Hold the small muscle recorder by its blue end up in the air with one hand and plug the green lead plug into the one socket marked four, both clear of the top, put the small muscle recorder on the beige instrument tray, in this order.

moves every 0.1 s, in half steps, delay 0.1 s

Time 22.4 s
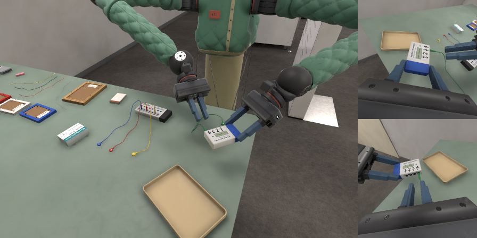C538 R511599384529551419406500467017e411524515 L531603363424559472465499594059e676546446

R483472577e466488540 L432512429500482500500
R490478556e481490526 L427514421500480500500
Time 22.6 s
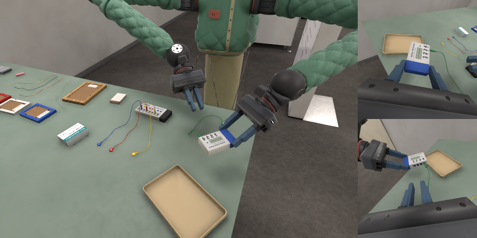C538 R509596393529551419406501467017e406523521 L525604356426558468460500592059e667545442

R495486533 L427518418499480502500
R498494513 L429526422497480501500
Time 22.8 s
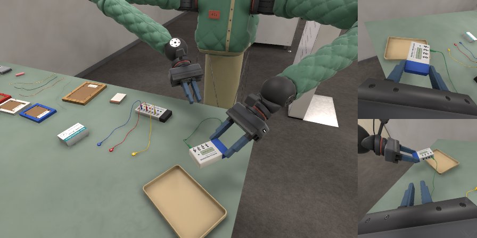C538 R508595398529551419406501467017e405521523 L517606348428559463454500589059e656545439

L433534430497482501500
L441538437498484499500
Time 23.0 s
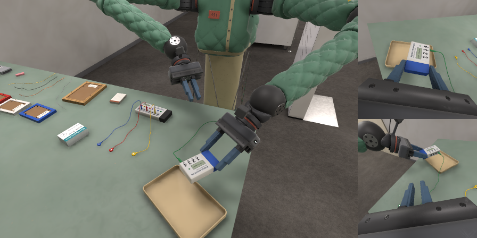C538 R508595398529552419406501467017e404521523 L510610339430558458448500585059e644546436

L457538453500488500500
L471528471499492502500
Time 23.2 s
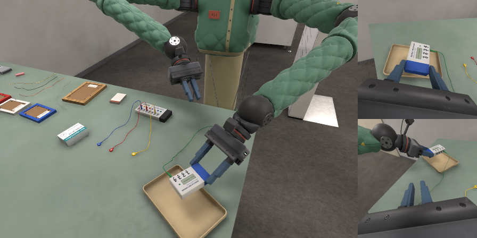C538 R507595398529552419406501467017e404521523 L503616332433559454444500583059e636549435

L487514487
L497502498
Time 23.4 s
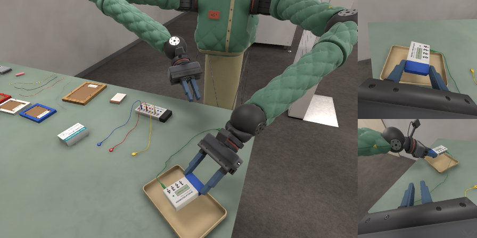C538 R507595398529552419406501467017e404521524 L501618330433558453442500582059e633551435

R501496503 L501496503498498499500
L499496504
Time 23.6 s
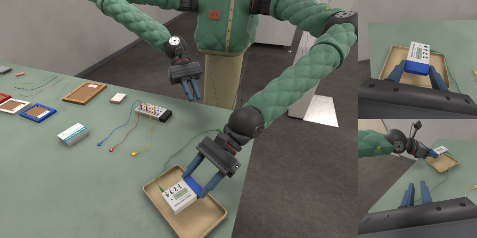C538 R507594398529552419406501467017e404521524 L501618330434558453442500581059e632550435

hold
hold
